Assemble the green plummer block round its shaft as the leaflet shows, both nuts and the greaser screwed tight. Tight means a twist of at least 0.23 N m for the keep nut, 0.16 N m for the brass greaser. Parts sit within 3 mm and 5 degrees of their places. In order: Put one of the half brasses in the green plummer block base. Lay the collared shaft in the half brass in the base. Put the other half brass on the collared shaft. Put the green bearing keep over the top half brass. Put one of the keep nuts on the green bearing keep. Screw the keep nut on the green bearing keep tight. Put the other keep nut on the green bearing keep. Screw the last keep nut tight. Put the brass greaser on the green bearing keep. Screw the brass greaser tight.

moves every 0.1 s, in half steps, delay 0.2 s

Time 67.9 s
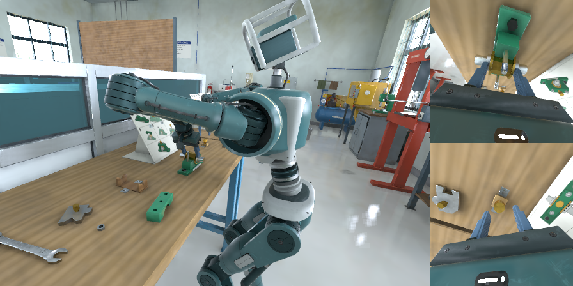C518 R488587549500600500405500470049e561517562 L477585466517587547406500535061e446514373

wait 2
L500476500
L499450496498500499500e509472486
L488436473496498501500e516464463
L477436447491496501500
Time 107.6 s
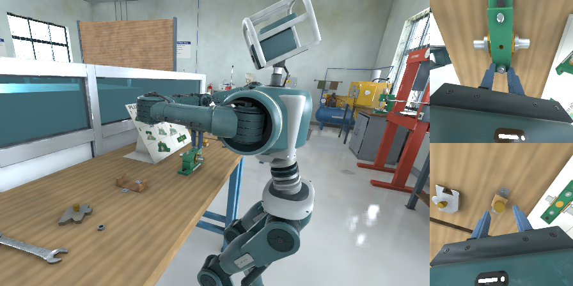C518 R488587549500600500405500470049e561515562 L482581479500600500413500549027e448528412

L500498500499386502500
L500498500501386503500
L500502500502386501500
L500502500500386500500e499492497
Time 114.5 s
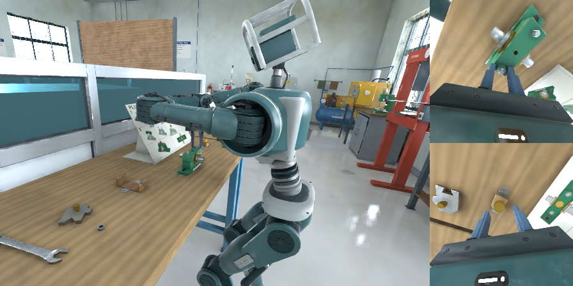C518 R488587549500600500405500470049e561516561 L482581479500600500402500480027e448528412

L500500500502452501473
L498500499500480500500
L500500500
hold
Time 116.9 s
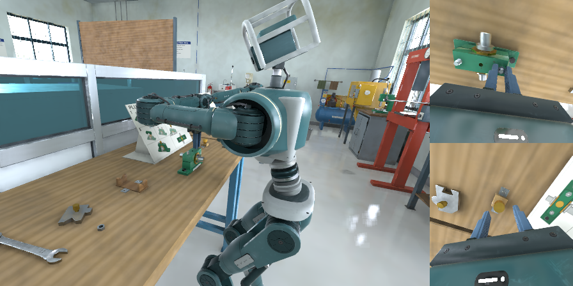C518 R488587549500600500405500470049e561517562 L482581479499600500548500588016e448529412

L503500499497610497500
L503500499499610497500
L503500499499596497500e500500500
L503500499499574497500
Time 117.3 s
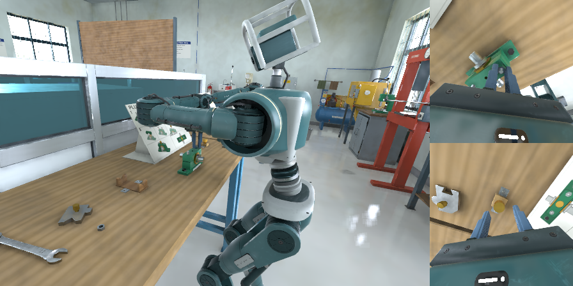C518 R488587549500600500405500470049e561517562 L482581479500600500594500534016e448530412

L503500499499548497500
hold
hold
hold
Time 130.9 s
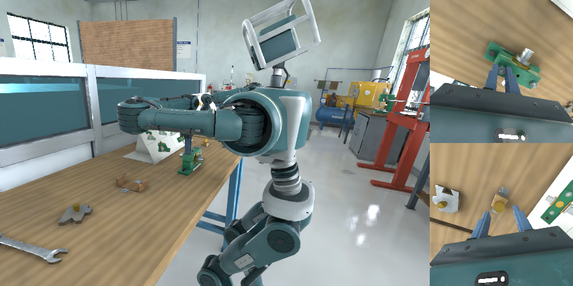C518 R488587549500600500405500470049e561517562 L474581458499600500521500598016e443530390

L501502498499614497500e501500503
L501502498497614497500
L501502498497608497500
L501502498499588497500
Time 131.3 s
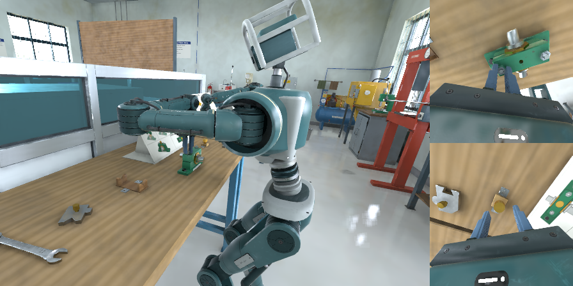C518 R488587549500600500405500470049e561517562 L474581458499600500587501549016e443531390

L501502498499564497500
L501502498499534497500
L501502498499512497500
hold
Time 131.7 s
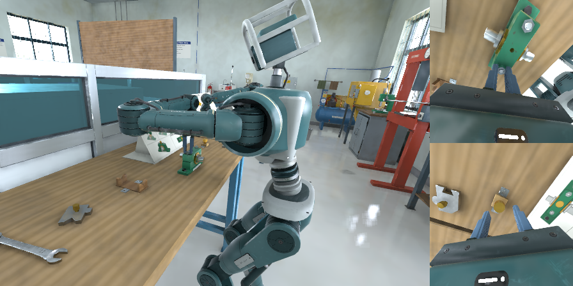C518 R488587549500600500405500470049e561517562 L474581458499600500599501484016e443532390

hold
L501502498498498499511
hold
hold
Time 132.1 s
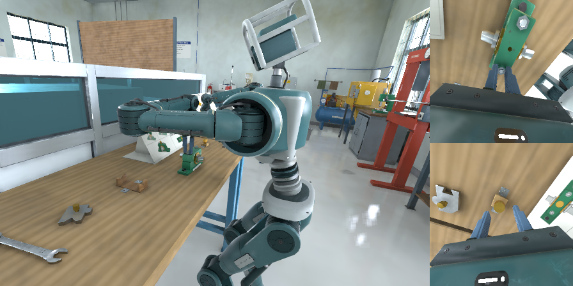C518 R488587549500600500405500470049e561517562 L474581458500600500598500479016e443532390

hold
L500498500500494500500
L500498500502470501500
L500500500502440501500e499492496
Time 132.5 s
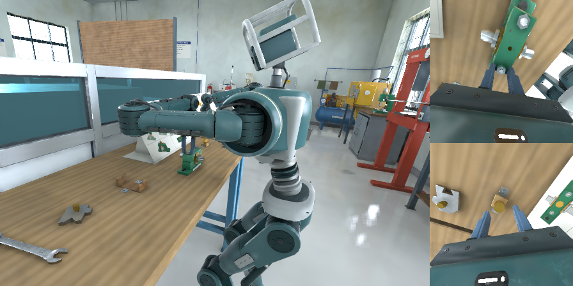C518 R488587549500600500405500470049e561517562 L474581458500600499598500479027e443532390

L500500500500412500500
L500498500499394502500
L500500500499388502500
L500500500499386502500
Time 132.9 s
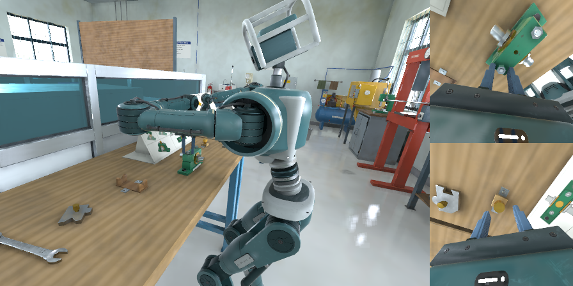C518 R488587549500600500405500470049e561516562 L474581458500600500598500521027e443531390

L500500500499386502500e499494502
L499500502499386502500
L499500502499386502500
L500498500499386502500
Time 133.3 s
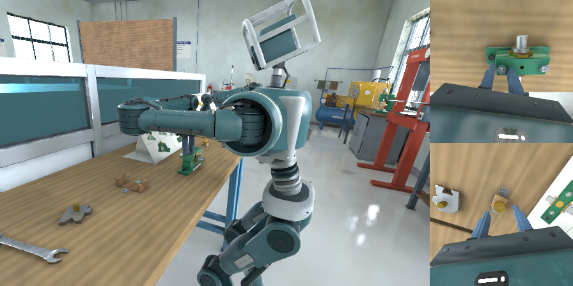C518 R488587549500600500405500470049e561517562 L474581458500600500557500582027e443531390

L501500498501386503500e501494498
L500500500501386503500
L500500500499386502500
L500500500499386502500
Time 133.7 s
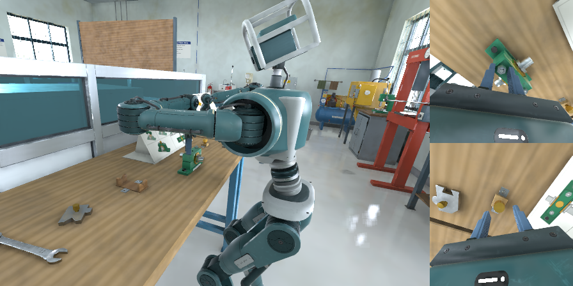C518 R488587549500600500405500470049e561517562 L474581458500600500465500594027e443530390

L500500500499386502500e500492500
L500498500500386500500
L500498500502386501500
L500500500501386503500
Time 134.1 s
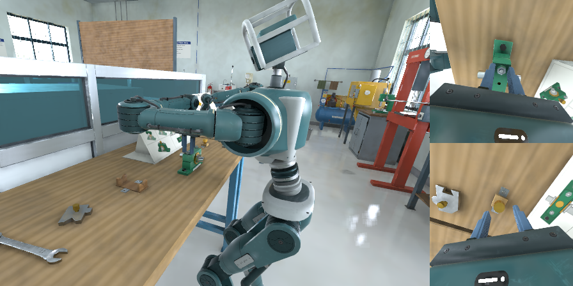C518 R488587549500600500405500470049e561517562 L474581458500600499406500534027e443530390

L500500500499386502500
L500500500499386502500e500490500
L500500500499386502500
L500498500499388502500
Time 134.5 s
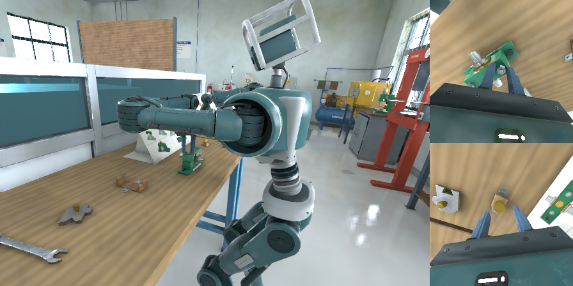C518 R488587549500600500405500470049e561517562 L474580458500600500413500451027e443529390

L500500500502386501500
L500500500501390503500
L500500500499410502500
L500500500500436500473e501492503
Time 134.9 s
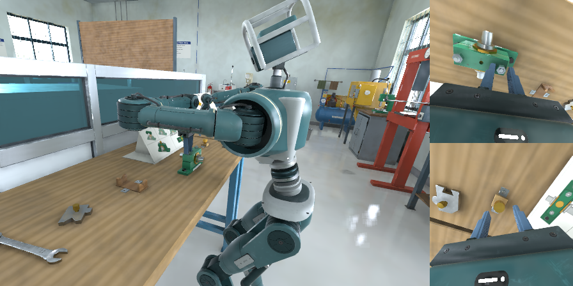C518 R488587549500600500405500470049e561517562 L474580458500600500480500402027e443528390

L500500500500466500500
L500500500500488500500
hold
L501500498500506500500
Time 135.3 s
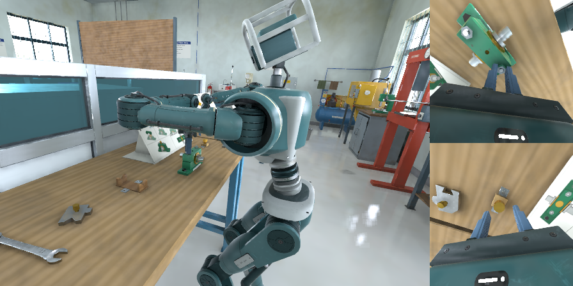C518 R488587549500600500405500470049e561516562 L474580458500600500530500405017e443527390

L501500498500532500500
L501500498501562498500
L501500498501590498500
L501500498499606497500
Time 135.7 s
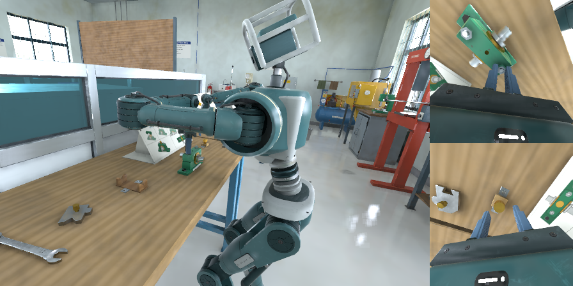C518 R488587549500600500405500470049e561516562 L474580458500600500522500402016e443527390

L501500498499614497500
L501500498499616497500e500500500
L501500498499616497500
L501500498499614497500
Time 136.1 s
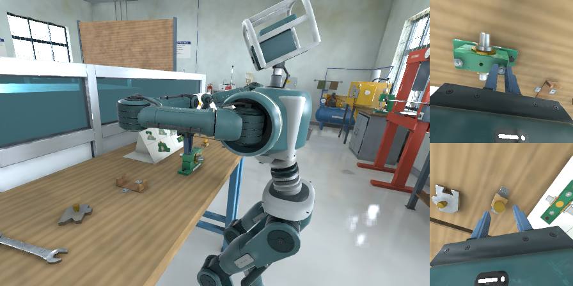C518 R488587549500600500405500470049e561516562 L474580458500600500450500413016e443529390

L501500498499614497500
L501500498499614497500e500502500
L501500498499614497500
L501500498499614497500
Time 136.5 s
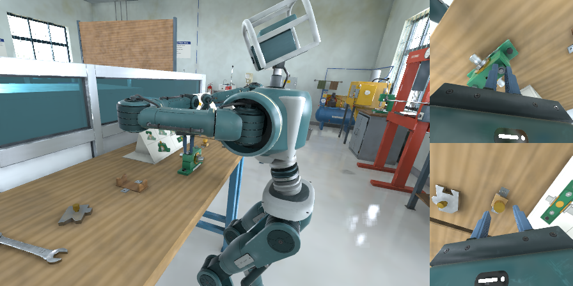C518 R488587549500600500405500470049e561517562 L474580458499600500402499482016e443529390

L501500498499614497500
L501500498497614497500e498502499
L501500498497614497500
L501500498497614497500
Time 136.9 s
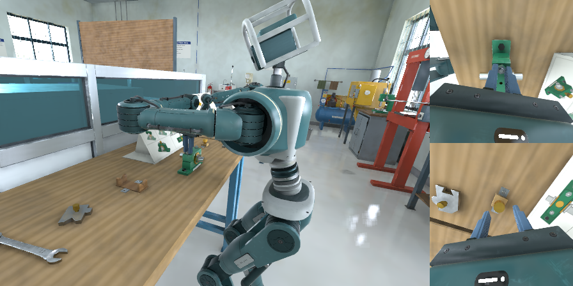C518 R488587549500600500405500470049e561516562 L474580458499600500422499563016e443530390

L501500498499614497500e499500502
L501500498499614497500
L501500498499614497500
L501500498499614497500
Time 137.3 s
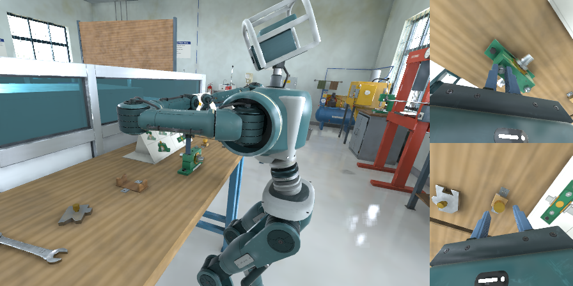C518 R488587549500600500405500470049e561517562 L474580458500600500498500600016e443531390

L501500498499614497500e499496502
L501500498499614497500
L501500498499614497500
L501500498499610497500
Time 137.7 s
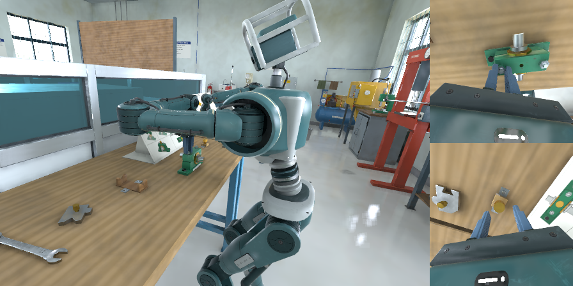C518 R488587549500600500405500470049e561517562 L474580458500600500574500567016e443531390

L501500498499590497500
L501500498498566499500
L501500498498536499500
hold
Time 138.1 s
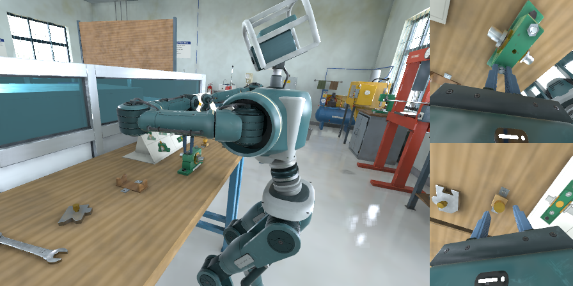C518 R488587549500600500405500470049e561517562 L474580458500600500600500495016e443532390

hold
L501500498498498499511
hold
hold
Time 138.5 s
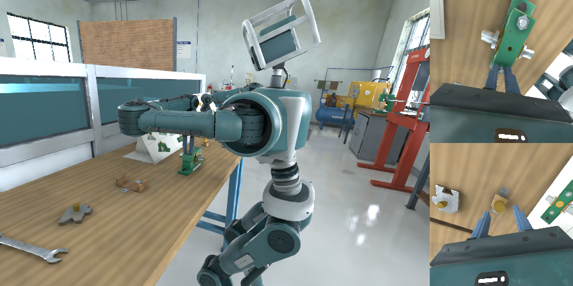C518 R488587549500600500405500470049e561517562 L474580458500600500598500479016e443532390

L499500502500500500500
L499500502500496500500
L500500500500468500500
L500500500500438500500e500492500
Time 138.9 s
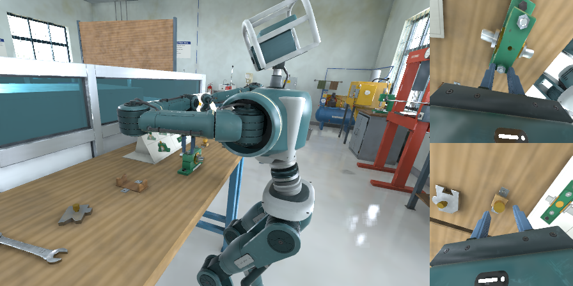C518 R488587549500600500405500470049e561517562 L474580458500600500598500479027e443532390

L500500500499412502500
L500500500499394502500
L500500500501388503500
L500500500501386503500
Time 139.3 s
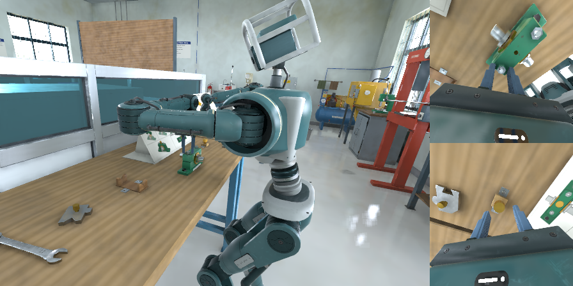C518 R488587549500600500405500470049e561517562 L474580458500600499598500521027e443531390

L500500500499386502500e499494502
L500500500499386502500
L500500500499386502500
L500500500499386502500
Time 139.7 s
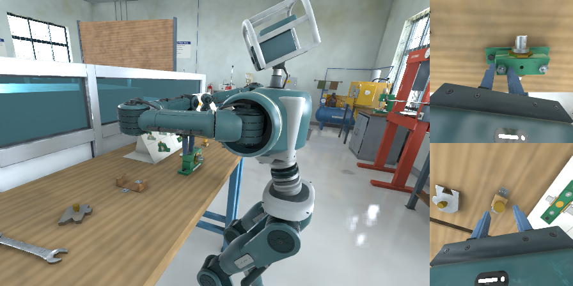C518 R488587549500600500405500470049e561517562 L474581458500600500548500588027e443531390

L500500500499386502500e501492498
L500500500501386503500
L500500500501386503500
L500500500499386502500
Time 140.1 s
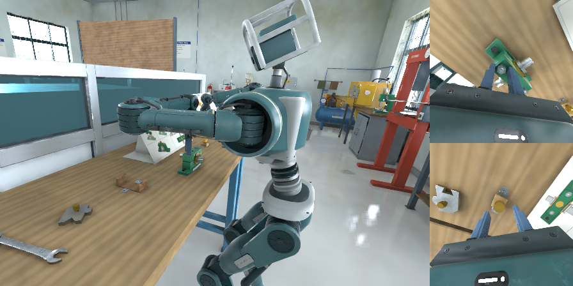C518 R488587549500600500405500470049e561517562 L474581458500600499465501594027e443530390

L500500500500386500500
L500500500500386500500e499494496
L500500500499386502500
L500500500499386502500
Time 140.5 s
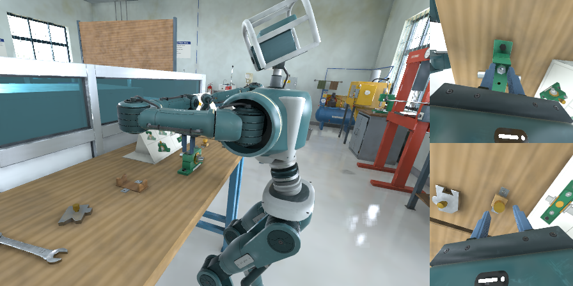C518 R488587549500600500405500470049e561517562 L474580458500600500406500534027e443530390

L500500500499386502500
L500500500501386503500
L500500500501386503500e501490498
L500500500499386502500
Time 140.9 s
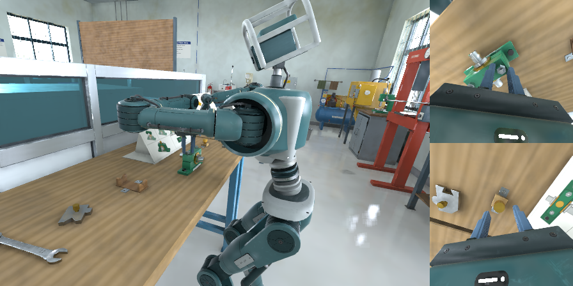C518 R488587549500600500405500470049e561517562 L474581458500600499413500451027e443529390

L500498500499386502500
L500500500501390503500
L500500500502410501500
L500500500500436500473
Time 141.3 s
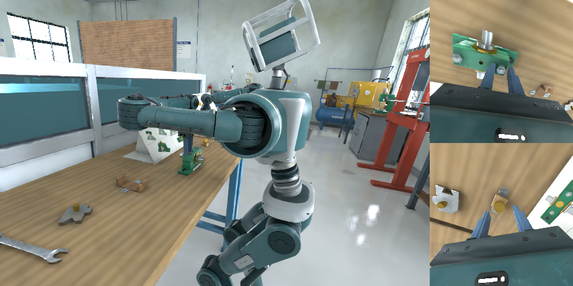C518 R488587549500600500405500470049e561517562 L474581458500600499470499405027e443528390

L500500500500466500500
hold
hold
L501500498500506500500
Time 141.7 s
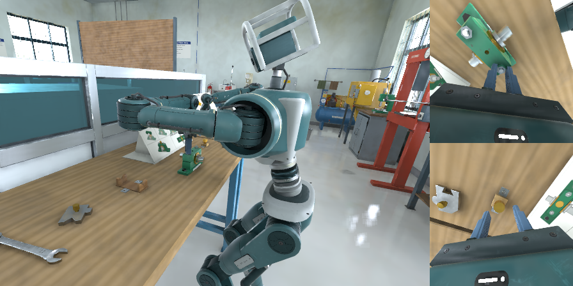C518 R488587549500600500405500470049e561517562 L474580458500600500530500405017e443528390

L501500498500530500500
L501500498500562500500
L501500498499590497500e499498497
L501500498499606497500
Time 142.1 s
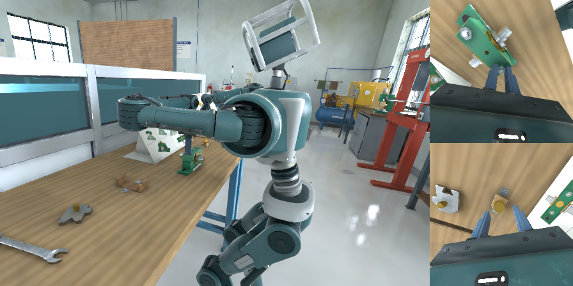C518 R488587549500600500405500470049e561517562 L474580458500600500527500404016e443528390

L501500498499614497500
L501500498499614497500
L501500498499616497500
L501500498499616497500e500502500
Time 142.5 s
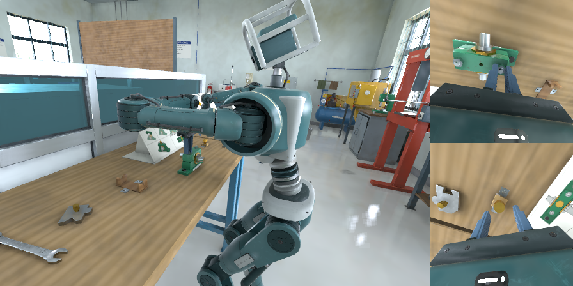C518 R488587549500600500405500470049e561516562 L474581458500600500450500414016e443529390

L501500498499614497500
L501500498499614497500
L501500498499614497500
L501500498499614497500e501496498
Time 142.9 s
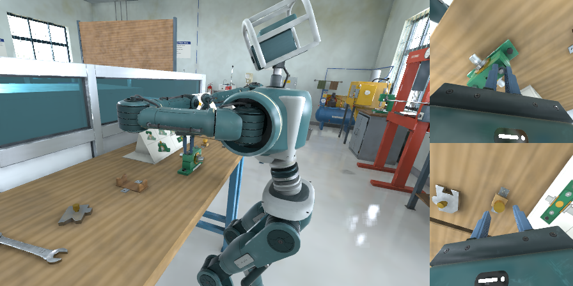C518 R488587549500600500405500470049e561516562 L474581458500600500402500482016e443529390

L501500498499614497500
L501500498499614497500
L501500498499614497500
L501500498499614497500
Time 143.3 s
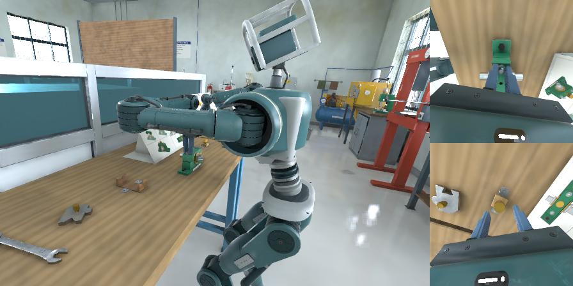C518 R488587549500600500405500470049e561517562 L474581458499600500422499563016e443530390

L501500498499614497500
L501500498499616497500e499498502
L501500498499616497500
L501500498499614497500
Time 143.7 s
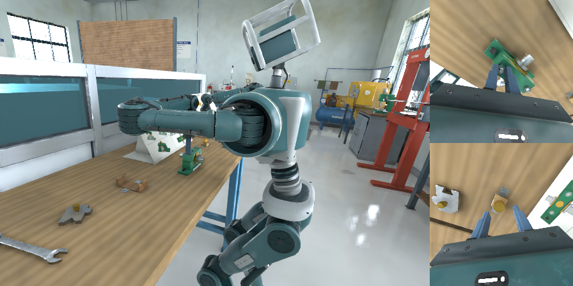C518 R488587549500600500405500470049e561517562 L474581458500600501497499600016e443531390

R500500500 L501500498498614499500
L501500498498614499500e501496504
L501500498499614497500
L501500498499610497500
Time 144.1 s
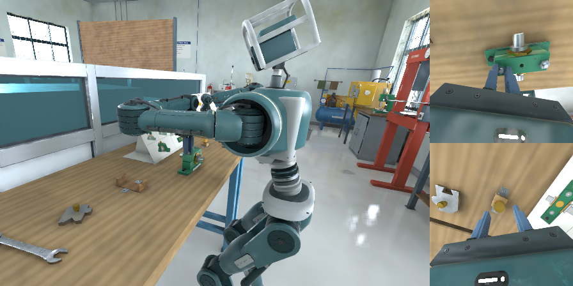C518 R488587549500600500405500470049e561517562 L474581458500600500574500567016e443532390

L501500498499590497500
L501500498499566497500
L501500498498536499500
hold
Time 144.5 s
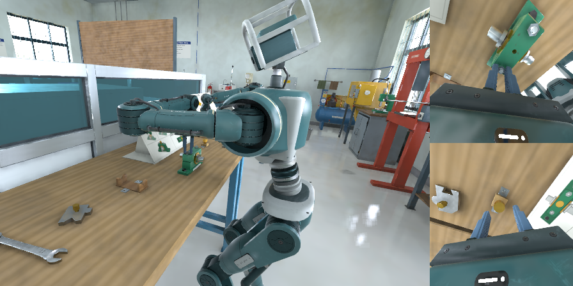C518 R488587549500600500405500470049e561517562 L474581458500600500600500495016e443532390

hold
L501500498498498499511
hold
hold
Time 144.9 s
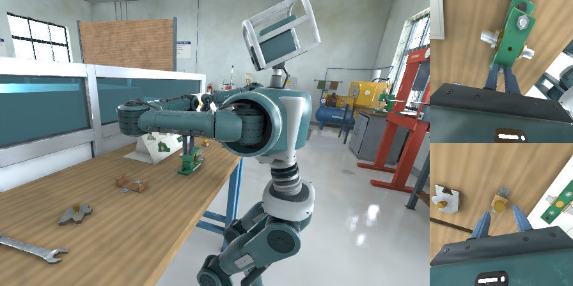C518 R488587549500600500405500470049e561517562 L474581458500600500598500478016e443532390

L499500502500500500500
L499500502500496500500
L500500500500468500500
L500500500500438500500
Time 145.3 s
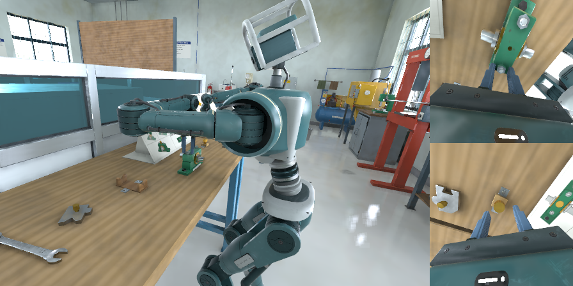C518 R488587549500600500405500470049e561517562 L474581458500600499598500479027e443532390

L500500500501412503500e500490500
L500500500501394503500
L500500500499388502500
L500500500499386502500
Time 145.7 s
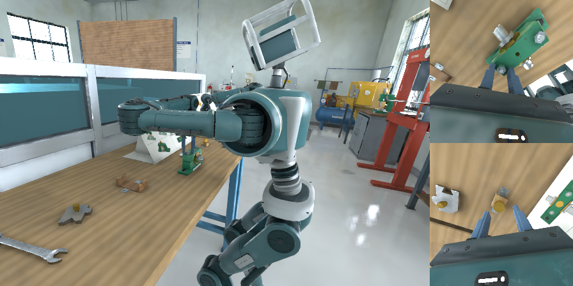C518 R488587549500600500405500470049e561517562 L474581458500600500595500531027e443531390

L500500500499386502500
L500500500499386502500e498494499
L500500500499386502500
L500500500501386503500
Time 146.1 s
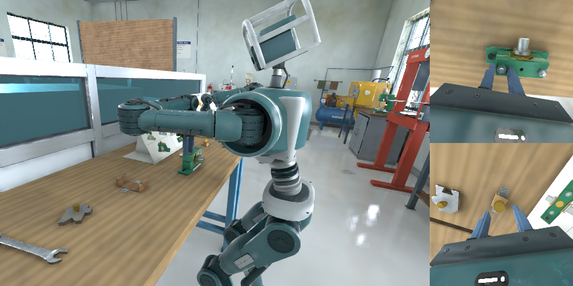C518 R488587549500600500405500470049e561517562 L474581458500600499539500592027e443531390

L500500500501386503500
L500500500499386502500
L500500500499386502500e499496502
L500500500499386502500
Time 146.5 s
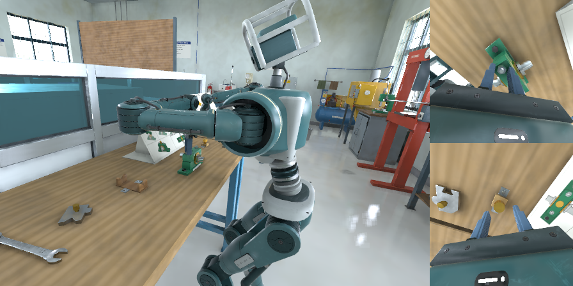C518 R488587549500600500405500470049e561517562 L474581458500600500455500590027e443531390

L500500500501386503500e499492496
L500500500502386501500
L500500500500386500500
L500500500499386502500
